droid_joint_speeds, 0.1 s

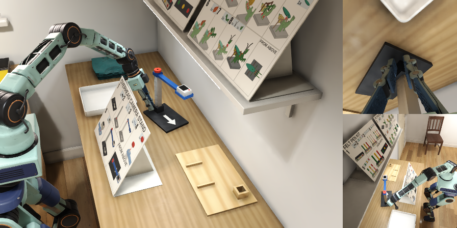R joints -50 68 -16 64 -10 42 78, 605 366 800, 35 -18 -92, 44 90 0, 17. Torso joints 374. Base. Camera 225 -1049 1788, 27 77 -58, 95 -32 0

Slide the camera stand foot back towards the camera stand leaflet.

[0.15, 0.20, 0.03, -0.46, 0.05, 0.26, -0.06, 0.88, 0.000, 0.000, 0.000, 0.00]
